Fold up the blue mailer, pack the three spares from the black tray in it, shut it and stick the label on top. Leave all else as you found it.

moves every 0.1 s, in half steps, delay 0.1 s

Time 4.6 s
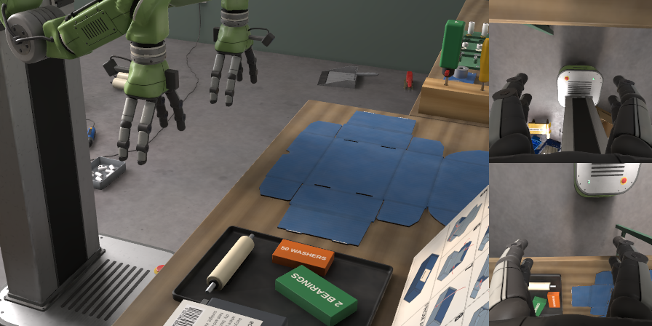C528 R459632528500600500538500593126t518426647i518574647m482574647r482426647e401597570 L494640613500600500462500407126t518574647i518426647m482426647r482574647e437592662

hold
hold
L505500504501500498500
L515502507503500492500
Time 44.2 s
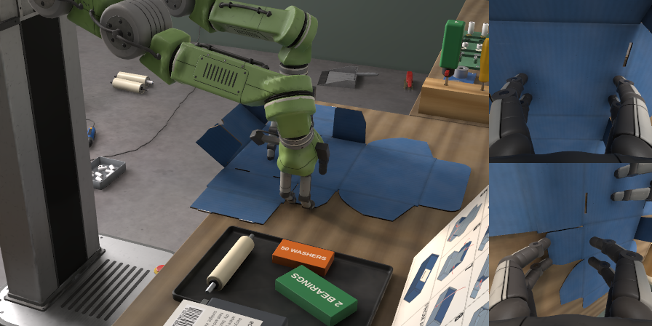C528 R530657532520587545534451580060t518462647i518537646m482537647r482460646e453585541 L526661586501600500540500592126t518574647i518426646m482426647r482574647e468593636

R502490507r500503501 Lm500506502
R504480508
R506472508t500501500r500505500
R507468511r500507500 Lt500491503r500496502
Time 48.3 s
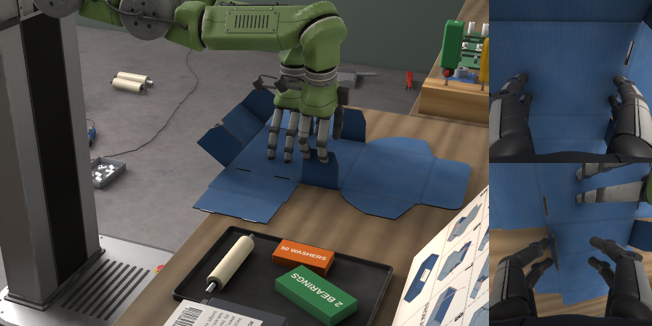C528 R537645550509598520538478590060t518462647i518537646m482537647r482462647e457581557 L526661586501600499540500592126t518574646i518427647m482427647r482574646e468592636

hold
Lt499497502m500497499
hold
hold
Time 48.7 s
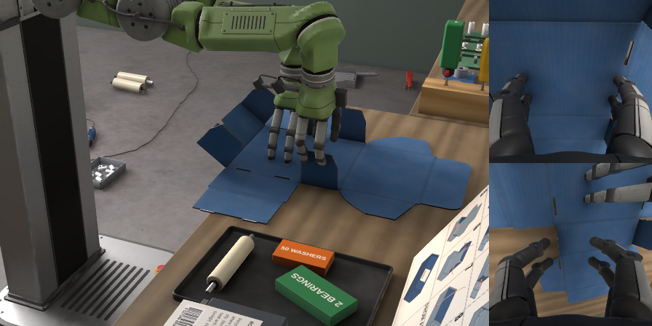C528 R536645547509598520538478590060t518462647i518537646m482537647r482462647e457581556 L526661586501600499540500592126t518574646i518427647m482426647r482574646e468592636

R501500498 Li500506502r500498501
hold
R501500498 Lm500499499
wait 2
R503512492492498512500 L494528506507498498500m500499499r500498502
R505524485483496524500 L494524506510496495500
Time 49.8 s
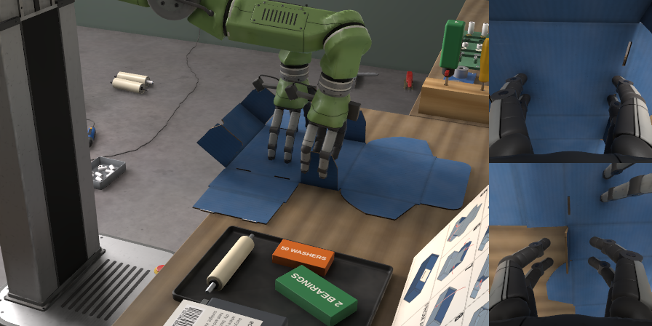C528 R537650543488599507538498593060t518462647i518537646m482537647r482462647e470571555 L526661587501600501539499592126t518572647i518425646m482424645r482573648e467593636

Lt500501500m500502501
R499500497 L495524502510496497500t500501500i500507503m500502501r500501500
Li500507503m500503501
hold
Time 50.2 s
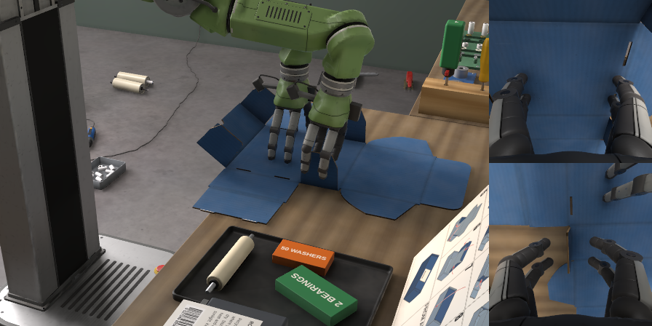C528 R537650543488599505538500592060t518462647i518537646m482537647r482462647e472569556 L526661587501600501539499592126t518573647i518426647m482425646r482574647e468593636

Rt500510500i500490501m500490500r500508500 L494524504
Rt500514500i500487501m500491503r500510502 Lt501501499m500503501r500500499
Ri500488500m500483497r500517497
Rm500482496r500518496 Lm500503502
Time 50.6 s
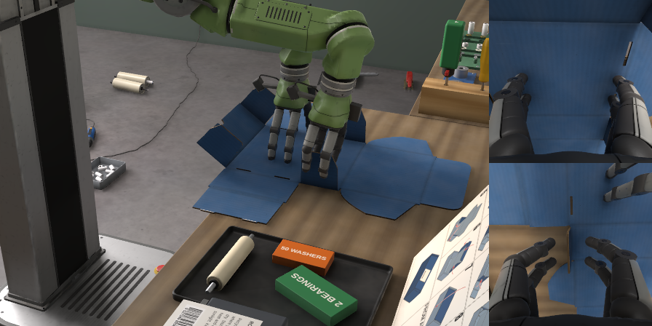C528 R537650543488599505538500592041t518472647i518529647m482530648r482469648e472569556 L526661587500600500539499592126t518574647i518426647m482425646r482574647e468592636

Rm500482495r500518495
Rm500486497r500514497 Lt500501500
Rm500487497r500513497
Rm500487496r500513496
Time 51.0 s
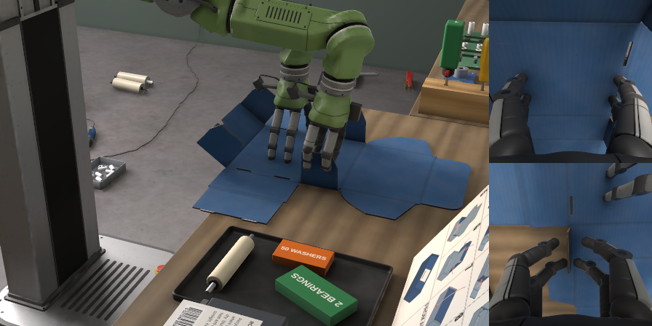C528 R537650543488599505538500592033t518476647i518525647m482510643r482489643e472569556 L526661587500600500539500592126t519574646i518426647m482425647r482574646e468593636

Rm500488496r500513496 Li500507502m500504501
Rm500486495r500513495
Rm500487494 L494524504r500500501
Rr500513494
Lm500504502
hold
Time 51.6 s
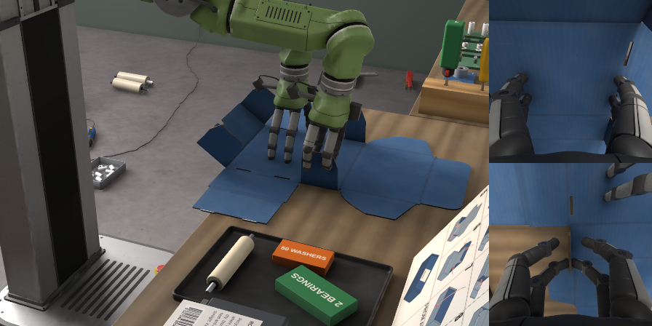C528 R537650543488599505538500592033t518476647i518525647m482506643r482493643e472569556 L526661587501600500539500592126t519575646i518426646m482426646r482575647e468593636

Li500506503
R497500501
R488492504501500503500 Lr500499500
R478480507502500505500
R466476512504500508500e477512507
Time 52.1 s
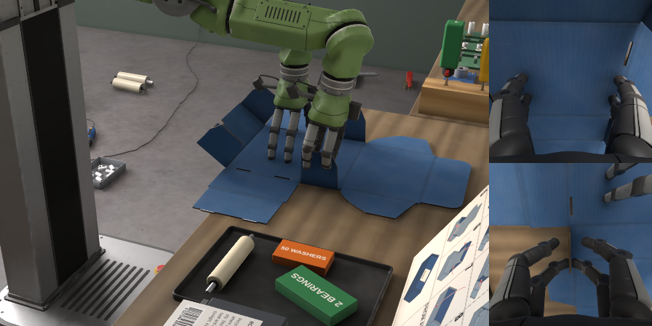C528 R536649543487599506538500592033t518476647i518525647m482506643r482493643e471570556 L526661587501600500539500592126t519575647i518426647m482426647r482574647e467593636

R461476516504500508500e474514508 Lt499500500e496512492
R456480519504500508500e469514511 Le496516492
R451486519502500507500
R449494521 Lm500505501
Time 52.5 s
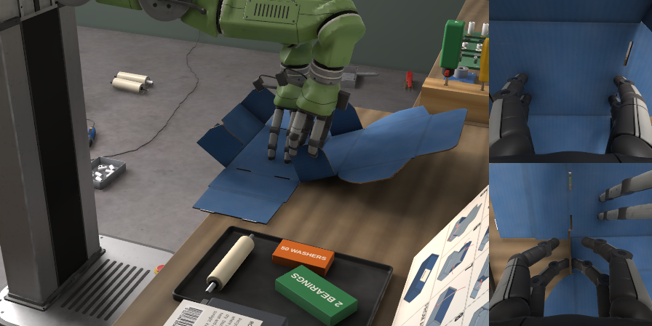C528 R529645546483598508538499592033t518476647i518525647m482506643r482492643e465573558 L526661587500600500539500592126t518574647i518426647m482425647r482574647e467594636

R449502521500500500500
R451512519498500493500
R453518520495500490500
R456524519494500485500
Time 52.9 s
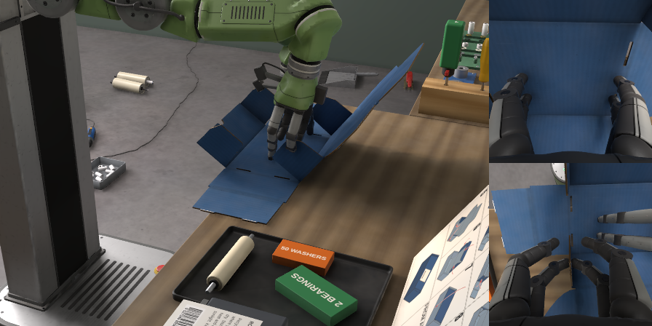C528 R519644550485599507538500592033t518476647i518525647m482506643r482492643e453579561 L526661587500600500539500592126t518574647i518426647m482426646r482574647e467594636

R461528516493500483500 Lt500499500i500506502m500504502
R468528512493500483500
R476524509494500487500
R488516504496500492500 Lt501500500
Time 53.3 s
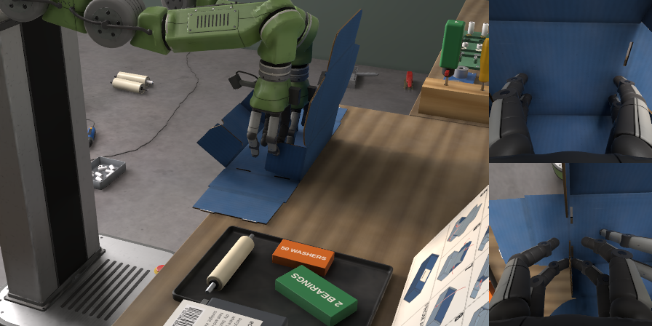C528 R511649553497600502538500592033t518476647i518525647m482506643r482492643e438588565 L526661587500600500539500592126t518574646i518426646m482426646r482574647e468594636

hold
Lr500499500
hold
L494518506
L486482510505496498500
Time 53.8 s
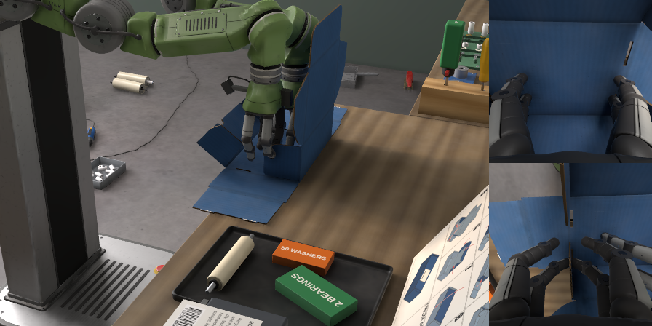C528 R510650554501600500538500592033t518476647i518525647m482506643r482492643e434590566 L526661587501600500539500592126t519574646i518426646m482426646r482574646e468594636

L478440516502498501500t500499501i500506503r500499501
R497502501 L477402518500498500500i500502501m500502501
L474392521500498500500i500497499m500498499r500501500
L461402527i500495498m500497499
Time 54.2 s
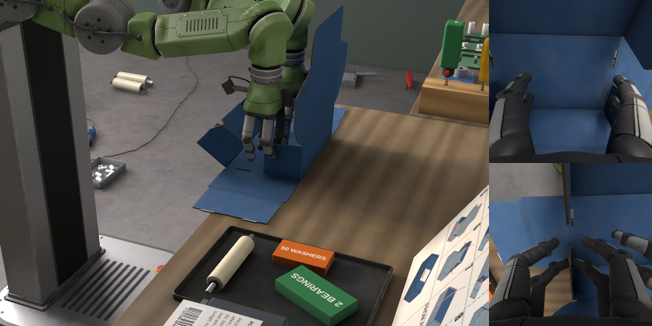C528 R510650553500600500538500592033t518476647i518525647m482506643r482493643e434591566 L523651589500600500538500593126t519574647i518431649m482430648r482574647e464592639

L443418531m500497499
L423442533
L406462534499500502500
Re504498499 L397486530494498504500e433516553
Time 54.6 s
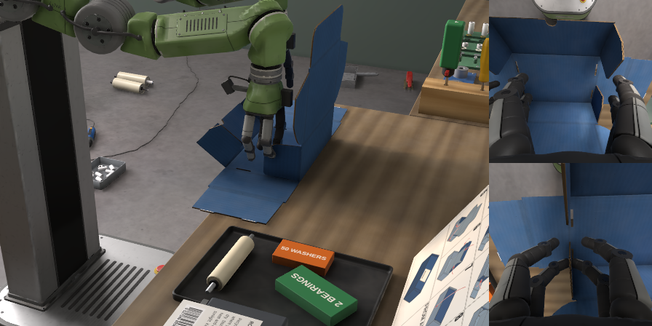C528 R510650554500600500538500592033t518476647i518525647m482506643r482493643e434590566 L512634594501600499537500593126t519574647i518427647m482427647r482574647e455587646

L394502525489494507500e434530558
L395518523489492509500
L397526518486492510500
L404544510483492511500
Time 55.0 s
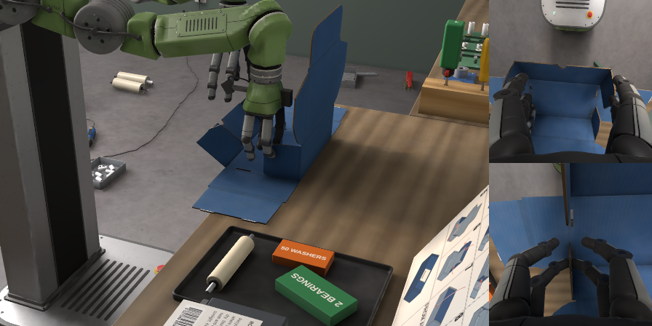C528 R510650554500600500538500592033t518476647i518525647m482506643r482493643e434591566 L491634599498600493534508594126t519574647i518426647m482426647r482574647e441591658

L415562501482490511500
L436580489481490513500
L457590477481490513500
L472598471482490511500
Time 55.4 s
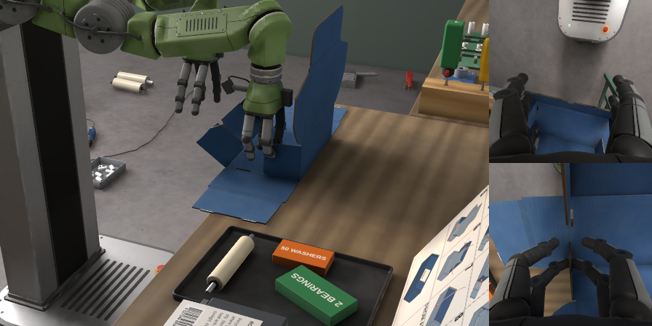C528 R510650554500600500538500592033t518476647i518525647m482506643r482493643e434591566 L474646599492598480526521594126t519574647i518426647m482426647r482574647e430596670

L483592469482490509500
L502560475487494506500
L521518482
L530480485
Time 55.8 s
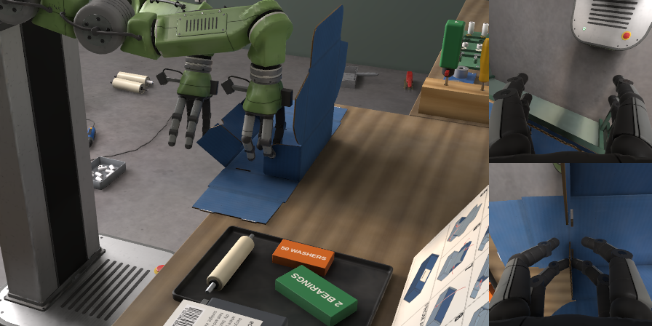C528 R510650554500600500538500592033t518476647i518525647m482506643r482493643e434591566 L470664593487594469519533592126t519573647i518426647m482426647r482574647e429602672

L534460486
L537456485
L542464483
L547472480
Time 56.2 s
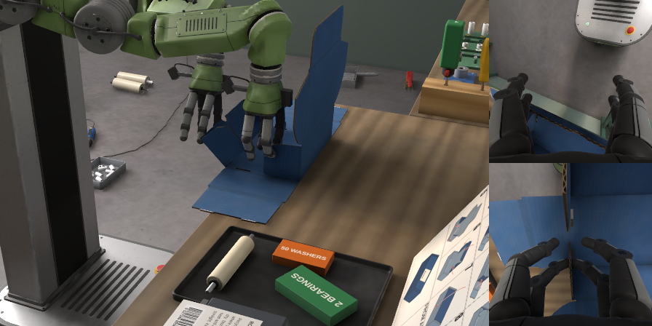C528 R510650554501600500538500592033t518476647i518525647m482506643r482493643e434591566 L477658590487594468519534592126t519573647i518426647m482427647r482574647e433601667

L549482479
L547492480
L542500483
L527502488
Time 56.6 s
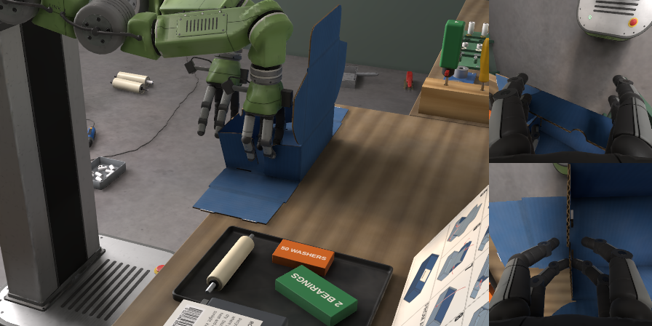C528 R510651554500600500538500592033t518476647i518525647m482506643r482493643e434591566 L487654586487594468520534592126t519573647i518426647m482425646r482574647e440600660

Lm500501500
hold
Lt500500499m500501500
hold
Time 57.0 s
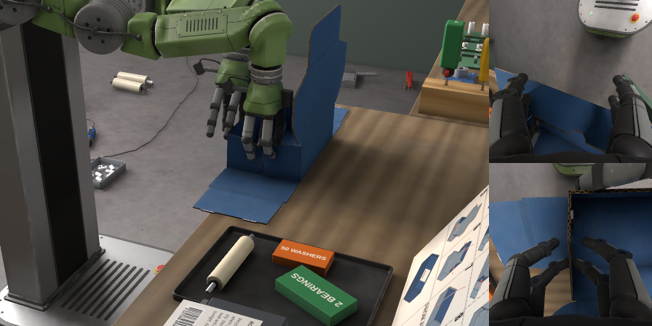C528 R510651554500600500538500592033t518476647i518525647m482506643r482493643e434591566 L491654584487594468520534592126t519574647i518426647m482425646r482574647e442600657

Lm500502501
Rt500511500i500492500
Rt500523495i500484496
Rt500523494i500484495
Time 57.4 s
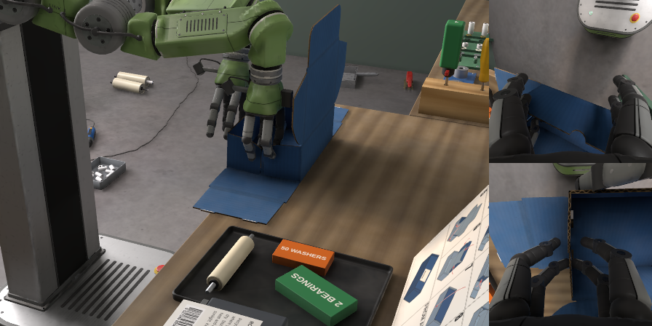C528 R510651554500600500538500592024t518481647i518521647m482506643r482493643e434591566 L491654584487594468520534592126t519573646i518426647m482425646r482574647e442600657

Rt500517494i500484494 Lm500502501
Rt500510496i500486495
Rt501514493i500486494
Rt501518491
Lm500503501
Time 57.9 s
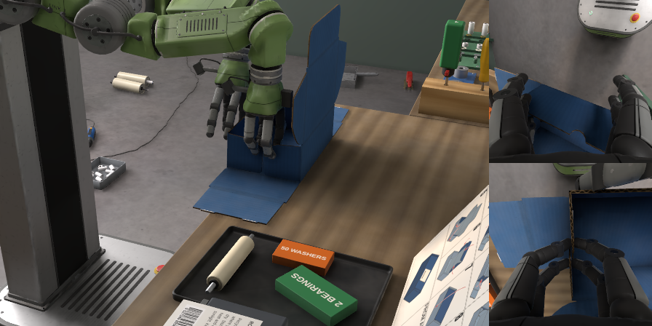C528 R510651554500600500538500592000t518497643i518511644m482506643r482493643e434591566 L491654584488594468520534592126t519573646i518426647m482425646r482574647e442600657

hold
Rt500503497
Rt500505495
Rt500506493
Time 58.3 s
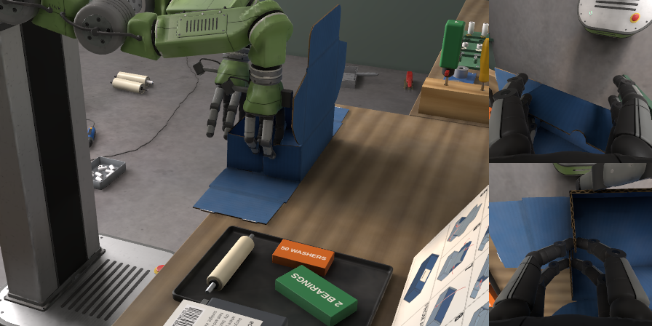C528 R510651554500600500538500592000t519500643i518513644m482506643r482493643e434591566 L491654584488594468520534592126t519573646i518426647m482426646r482574647e442600657

Rt500510492i500487494
Rt499514491 L498496506502500501500t500496501i500502500m500504501r500497500
R497502501499500497500t499515491i500488495 L502464524510504497500t500491500i500508500m500509500r500491500
R497504501498500495500 L510430546519510494500t500488500i500511500m500512500r500488500
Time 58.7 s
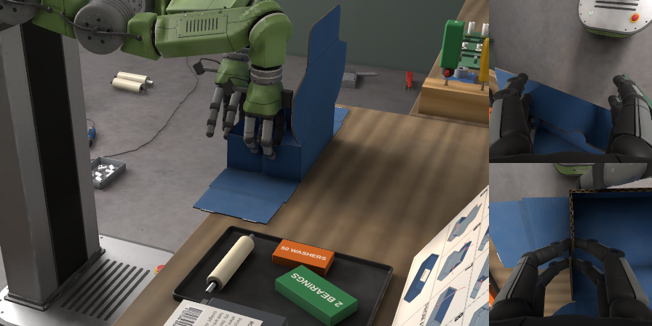C528 R510651554500600500538500592000t518497642i518511643m482506643r482493643e434591566 L491653585487594468520534592126t519573646i518427647m482427647r482574647e442600657

R496506501496500492500 L534418554521512494500t500493500i500506500m500504500r500495500
R497508501498500493500 L557428555520512498500t500493502i500512503m500512503r500488503
R497510501498500493500 L576448562516512501500t500504500i500500499m500501500r500499500
R497510501498500495500 L585468567512510502500t500501499i500502499m500502499r500498499
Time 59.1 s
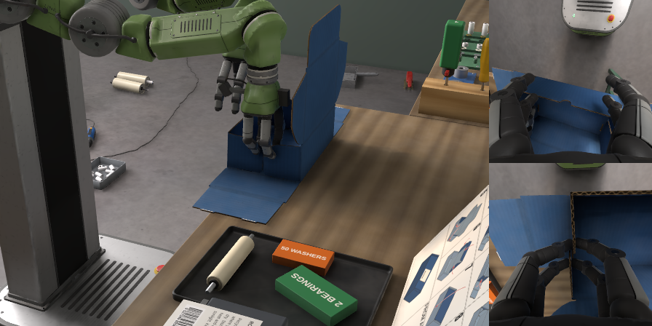C528 R510651554505600498538500592000t518499642i518512644m482506643r482493643e431592567 L497639595489597480528522594108t519562647i518437648m482437648r482563648e446593655

R497510501497500497500 L587486572506508502500t500500499
R498510499 L587496574502506501500t500486501i500519501m500518501r500481501
R500510500 L584502577503506499500t500498500i500500499m500499500r500501500
L581506578501506498500i500497499m500497499r500503499
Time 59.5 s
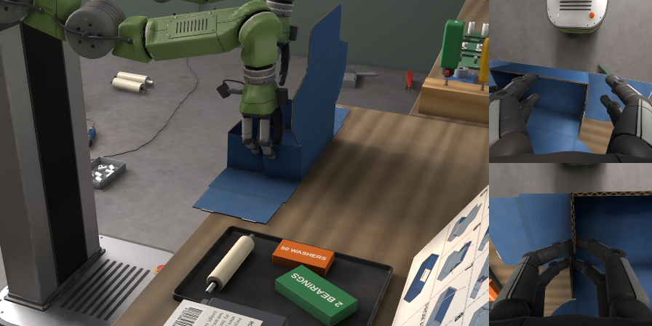C528 R510651554508600497538500592000t518499641i518513643m482506643r482493643e429593567 L515635610486598486533518593101t519559647i518442647m482443647r482557647e456589653

R500510500 L575512585
L566516590499502497500
L558520596498502495500i500498500
L548522601496502492500m500499500r500501500
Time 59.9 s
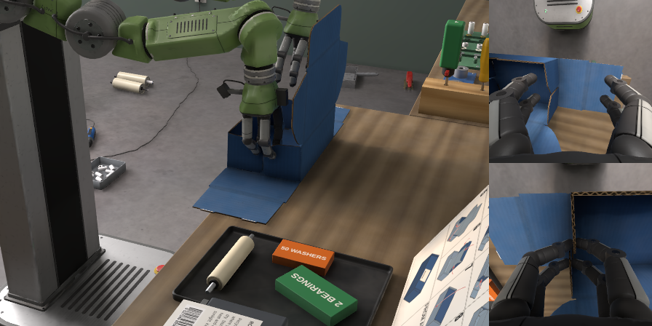C528 R510651554508600497538500592000t518499641i518513643m482506643r482493643e429593567 L530637627486598485536519591104t519560647i518440646m482440647r482560647e466588656

L539526604494500492500
L532530606494498494500
L525534606493496496500
L517540605491494497500
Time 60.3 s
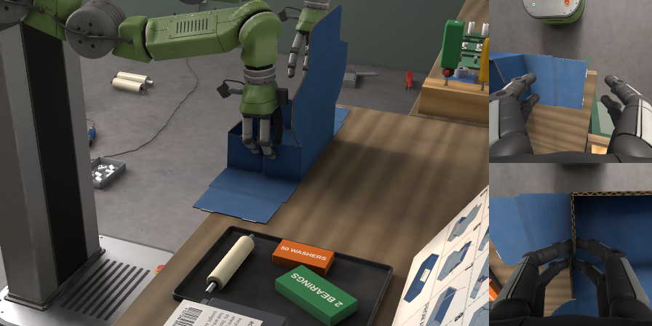C528 R510651554508600497538500593000t518499641i518513643m482506643r482493643e429593567 L539643648489598481537522590105t519560647i518439647m482439647r482561646e469592663

L503550598486490504500
L487562587484484509500
L478580564483484513500
L476596540482486515500
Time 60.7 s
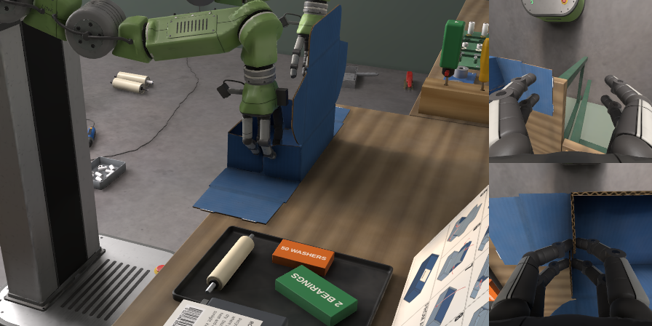C528 R510651554508600497538500593000t518499641i518513643m482506643r482493643e429593567 L540653669488595470530532590105t519560647i518439647m482439647r482561646e472595671

L483606518483492511500
L488602498489496507500
L484568467495500502500
L475524443
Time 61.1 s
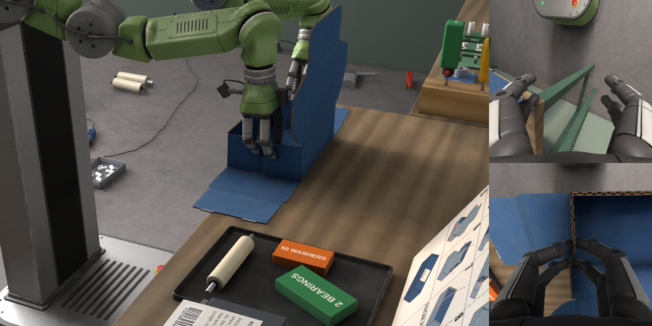C528 R510651554508600497538500593000t518499641i518513643m482506643r482493643e429593567 L536674674482589458521545587105t519560647i518439647m482439647r482561646e476600677

L479478449
L485446470
L496430482499502497500
L497434484499506497500
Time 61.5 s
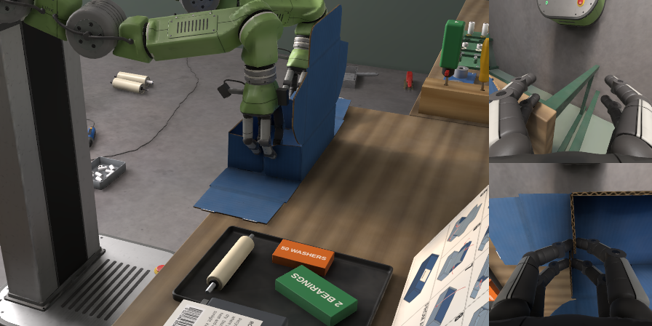C528 R510651554508600497538500592000t518500641i518513643m482506643r482493643e429593567 L533672665483589458521545587105t519560647i518439647m482440647r482561646e470601673

L499458489499506497500
L499482496
hold
hold
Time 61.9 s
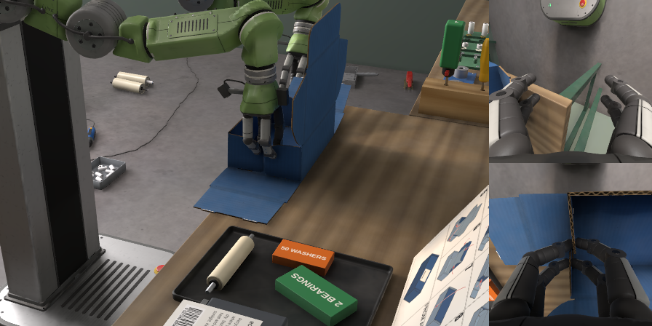C528 R510651554508600497538500592000t518500641i518513643m482506643r482493643e430593567 L532663663483589458524545586105t519560647i518439647m482440647r482561646e468599672

R499510497 L498462476500512494500t500497500i500503500m500502500r500497500
L495422452502524488500t500491500i500509500m500507500r500491500
R499510497 L491402434506530489500t500488500i500512500m500511500r500488500
R499510496 L485410425508530496500i500510500m500509499r500495500
